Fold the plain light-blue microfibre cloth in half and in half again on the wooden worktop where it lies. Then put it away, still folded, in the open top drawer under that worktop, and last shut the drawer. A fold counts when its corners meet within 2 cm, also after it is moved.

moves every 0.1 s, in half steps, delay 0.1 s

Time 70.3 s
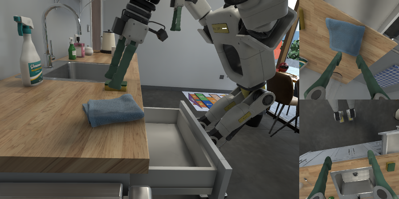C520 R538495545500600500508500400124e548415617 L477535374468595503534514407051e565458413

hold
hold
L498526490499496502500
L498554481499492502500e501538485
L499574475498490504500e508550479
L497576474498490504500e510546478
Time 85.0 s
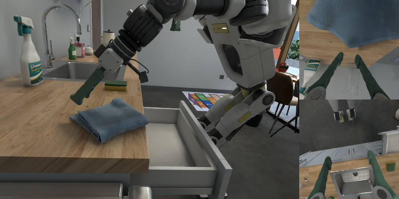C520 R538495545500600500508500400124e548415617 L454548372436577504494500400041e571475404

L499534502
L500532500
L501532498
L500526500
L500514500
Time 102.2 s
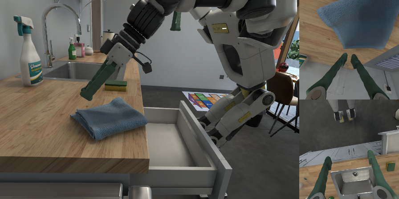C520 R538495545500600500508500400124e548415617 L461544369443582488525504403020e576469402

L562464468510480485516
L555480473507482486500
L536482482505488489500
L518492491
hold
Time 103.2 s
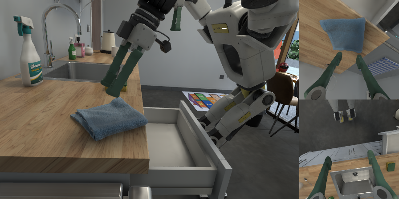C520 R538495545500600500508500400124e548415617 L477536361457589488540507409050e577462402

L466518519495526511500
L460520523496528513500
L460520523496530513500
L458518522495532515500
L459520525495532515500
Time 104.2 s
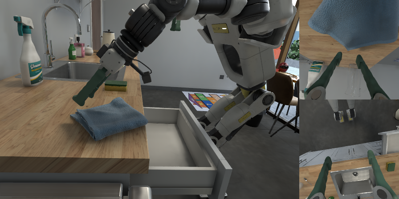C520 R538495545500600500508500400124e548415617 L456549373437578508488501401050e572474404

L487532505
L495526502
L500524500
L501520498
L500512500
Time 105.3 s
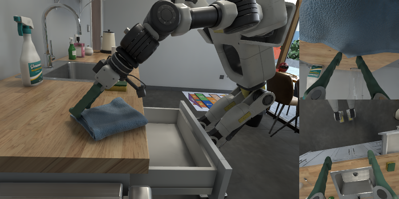C520 R538495545500600500508500400124e548415617 L454558374437577508487500401047e568481407

hold
hold
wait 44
L500500500500500500490
hold
hold
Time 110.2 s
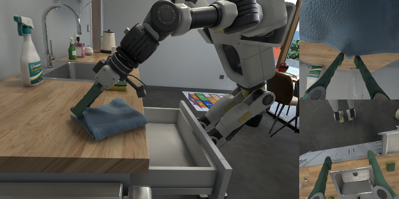C520 R538495545500600500508500400124e548415617 L454558374437577508487500401033e568481407

L500502500500500500497
hold
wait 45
L500500500500500500490
hold
hold
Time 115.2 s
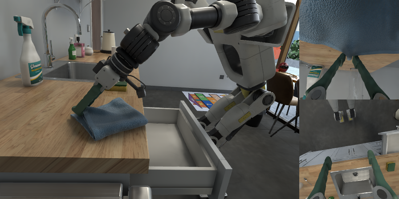C520 R538495545500600500508500400124e548415617 L454558374437577508487500401024e568481407

hold
hold
hold
L500502500
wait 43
L500500500500500500493
L500500500500500500493
L500502500500500500493
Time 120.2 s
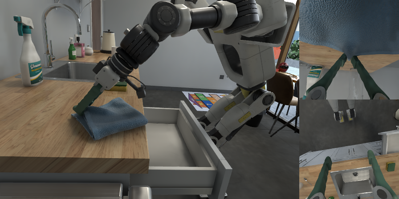C520 R538495545500600500508500400124e548415617 L454558374437577508487500401015e568481407

hold
L500500500500500500495
hold
L500500500
hold
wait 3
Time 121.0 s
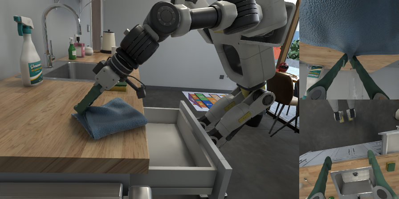C520 R538495545500600500508500400124e548415617 L454558374437577508487500401005e568481407

hold
hold
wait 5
L497492501
L496484500502500501500
L490486497
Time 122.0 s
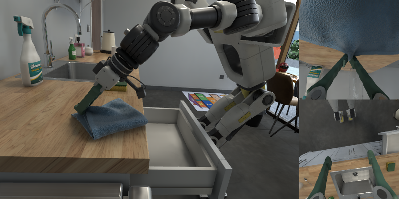C520 R538495545500600500508500400124e548415617 L453558374437577508487500401003e568481407

L487496496
L490504497
L496508498500498500521
L496504500
L493500501
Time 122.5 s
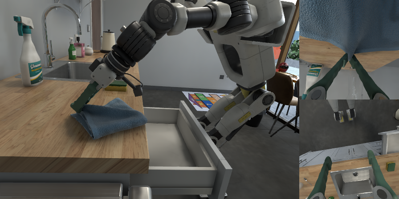C520 R538496545500600500508500400124e548415617 L451557373436577509487501401006e564482410

L490496502
L488496501
L488492503
L488486501
L491476500
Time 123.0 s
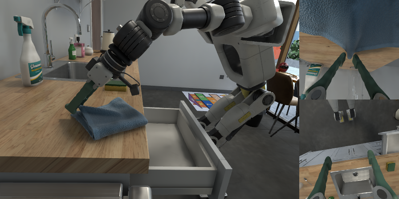C520 R538496545500600500508500400124e548415617 L449556374436577509487501401024e560483414

L496472500
L497480501
hold
hold
hold
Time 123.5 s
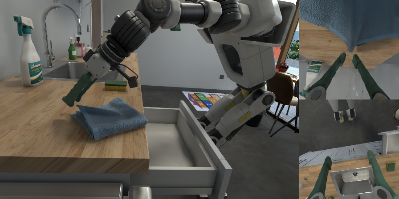C520 R538495545500600500508500400124e548415617 L447551374436577509487501401024e558481416

L512500499497502501476
L523498498
L520506496
L507520499
L499528502
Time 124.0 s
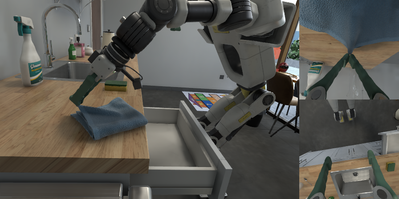C520 R539495545500600500508500400124e548415617 L451552374436576508487499401000e564479410

L497526501
L500524500
L503518499
L501490498
L504462497501498498510e512468493
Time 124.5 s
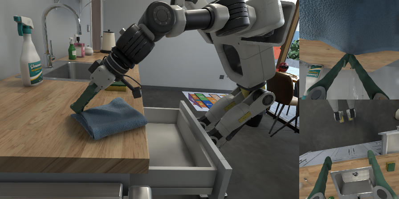C520 R538495545500600500508500400124e548415617 L451558374436577508487500401000e563483411

L520446490503488495500e528448474
L540446482504476491522
L554454475506470487500
L558464472507468486513
L558472472506466483500
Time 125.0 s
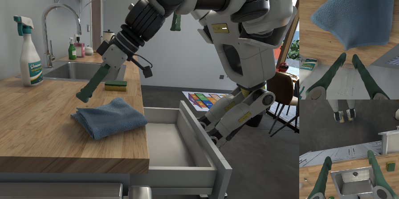C520 R538495545500600500508500400124e548415617 L460545369441581500505504400024e571472404

L557474474506466483515
L555472473507468486500
L555474473507470486509
L544480479506474487500
L528486487504482491500
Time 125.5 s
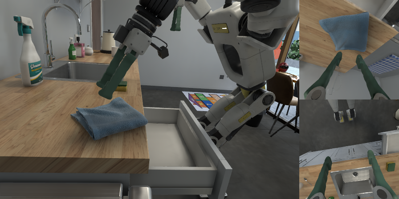C520 R538495545500600500508500400124e548415617 L475537362454588489535507407050e578465401

L514494494501492494500
hold
L500500500
hold
L501502498500498500500
L507512495504492500500
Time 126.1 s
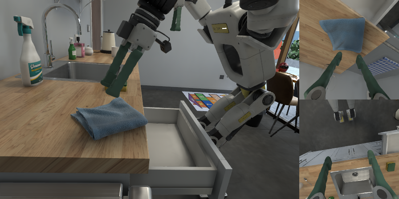C520 R538495545500600500508500400124e548415617 L478536361457590487541507409050e577463402

L517524488507484499500
L525534481511476496500
L527544480512472497500
L520554485510478498500
L514560489505486498500
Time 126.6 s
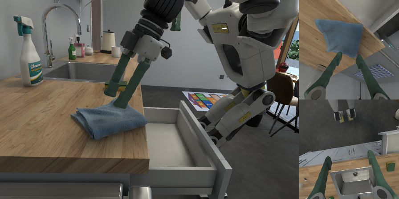C520 R538495545500600500508500400124e548415617 L482543357461591487556512418050e578467401

L507550495503494499500
L503536499e504508495
L500526500e501504498
L499520502
L500520500
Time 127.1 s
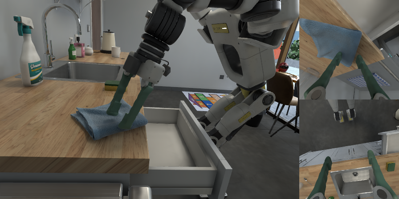C520 R538495545500600500508500400124e548415617 L484555356463592487561514422050e578472400

L501522498
L500520500
L500516500
L500512500
hold
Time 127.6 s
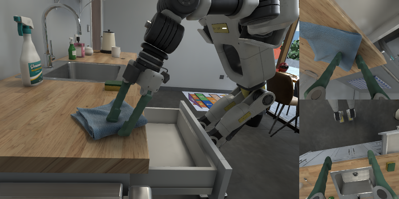C520 R538495545500600500508500400124e548415617 L484560356462592487561514422050e578474400

hold
L500508500499500497460
L500508500498500499460
L500510500500500500460
L504510497501500498460
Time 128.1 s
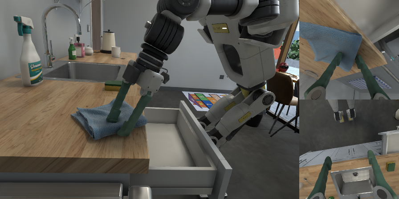C520 R538495545500600500508500400124e548415617 L484560356462592487561514422044e578475400

L504510495499500497490
L503510495499500497491
L503510495499500497494
L501510498498500499492
L500510500498500499490
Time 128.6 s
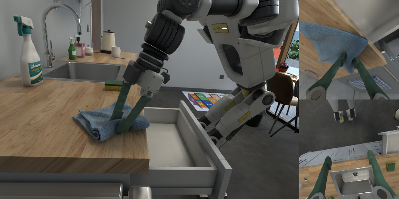C520 R538495545500600500508500400124e548415617 L484560356462592488561515422020e577475400

L504510497499500497494
L504510497499500497494
L504510497499500497494
hold
L504510495498500499495
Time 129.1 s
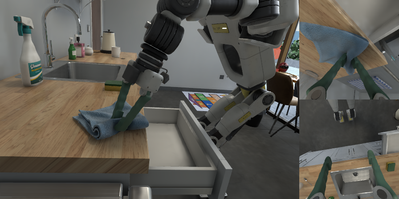C520 R538495545500600500508500400124e548415617 L484560357462592488560515422010e578475400

L504510495498500499495
L504510495501498498495
L502512496
L502514496499500497500
hold
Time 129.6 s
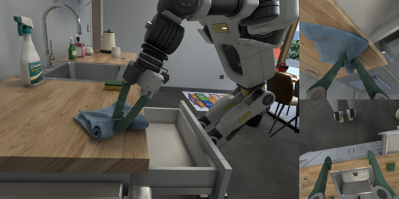C520 R538495545500600500508500400124e548415617 L484560356462592488561515422009e578475400

hold
hold
L504514497
hold
hold
L502500496
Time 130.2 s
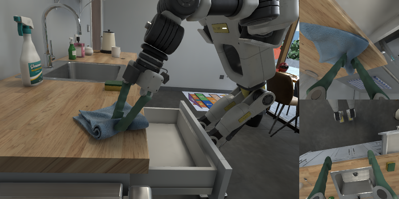C520 R538495545500600500508500400124e548415617 L484560357462592488561515422009e578475400

L501480498
L493454505499504497500
L488430516500510500500
L482418524504518502500
L480418528505524503500
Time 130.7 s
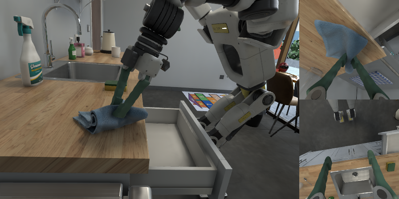C520 R538495545500600500508500400124e548415617 L482549358462592489557514419009e577470401

L481422531505526503500
L484426532505530503500e471460533
L492432534508532502500e468460534
L501440534508530502500e469470532
L506452529505526503500
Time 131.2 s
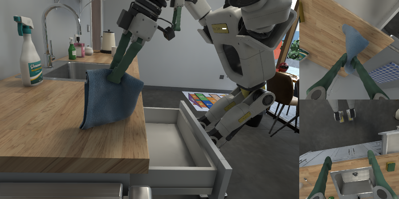C520 R538496545500600500508500400124e548415617 L479529367459591506533521408009e570460408

L505464522505520503500
L504484511503512499500
hold
L499502502500502500500
hold
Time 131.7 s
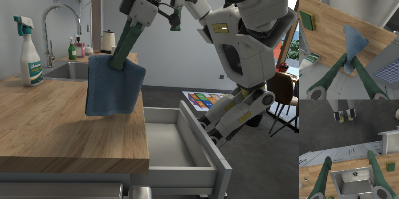C520 R538496545500600500508500400124e548415617 L479523371459591513522523405009e565457413

L502500501
hold
hold
hold
hold
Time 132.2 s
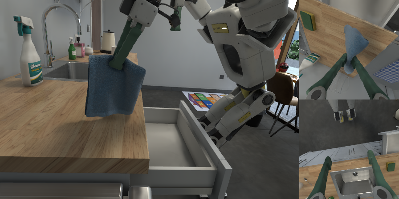C520 R538495545500600500508500400124e548415617 L479523371459590513522524405009e566456413

hold
hold
hold
hold
hold
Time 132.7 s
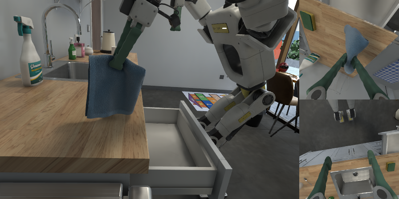C520 R538495545500600500508500400124e548415617 L479523371459590513522524405009e566456413

hold
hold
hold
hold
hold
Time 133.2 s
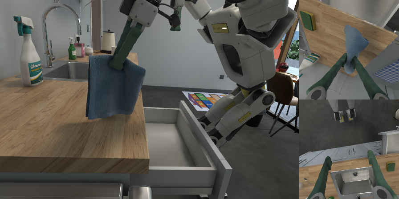C520 R538495545500600500508500400124e548415617 L479523371459590513522524405009e566456413

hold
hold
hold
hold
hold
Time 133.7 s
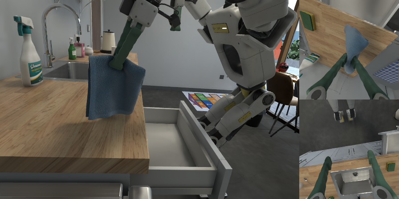C520 R538495545500600500508500400124e548415617 L479523371459590513522524405009e566457413

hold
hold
L512500517502504501500e535490473
L524496534503506499500
L534490545501506498500
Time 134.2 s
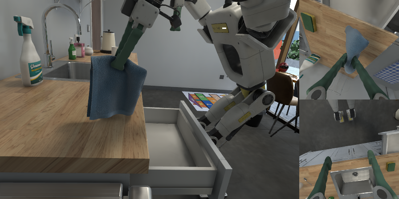C520 R538496545500600500508500400124e548415617 L481523373459590514521524405009e569456410

L541492558501508498500e576514443
L545490568503510499500e574526447
L551490574504510497500e567518459
L553490579502510496500e562508468
L556496582502510496500e558512472
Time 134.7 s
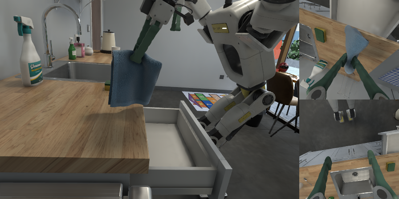C520 R538496545500600500508500400124e548415617 L492520390461591516516523404009e590458396

L558504586504510497500e554516475
L559512584504508497500e551520478
L559516584504508497500e544522481
L559518584e541522484
L558520583504506497500e535518488
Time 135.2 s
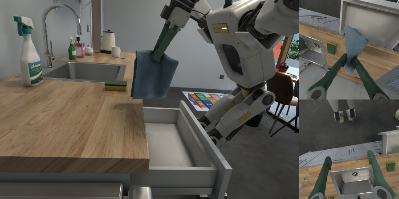C520 R538496545500600500508500400124e548415617 L508521412463591518510523403009e605463389

L551534578503506499500e529518492
L547556569504506497500
L535578552
L521592535
L511600519
